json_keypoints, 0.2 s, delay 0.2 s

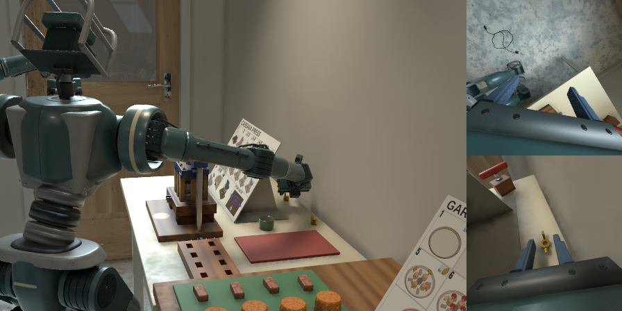R 635 -512 38, 76 31 -57, 39 -92 2, 36. L 440 263 306, 0 0 -100, 93 -37 0, 98. Base. Camera -1204 -772 658, 94 24 -26, 25 -97 3
{"right": {"points": [543.8, -549.4, 106.7, 624.0, -486.1, 37.9, 646.0, -537.5, 38.8]}, "left": {"points": [440.3, 262.5, 426.1, 494.7, 240.6, 306.1, 385.7, 284.6, 306.2]}, "base": [0.0, 0.0, 0.000]}

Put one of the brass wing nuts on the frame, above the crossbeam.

{"right": {"points": [554.6, -544.4, 85.9, 639.2, -492.1, 16.8, 651.8, -521.4, 17.5]}, "left": {"points": [440.1, 262.5, 426.2, 494.6, 240.6, 306.1, 385.6, 284.6, 306.2]}, "base": [0.1, 0.0, 0.000]}
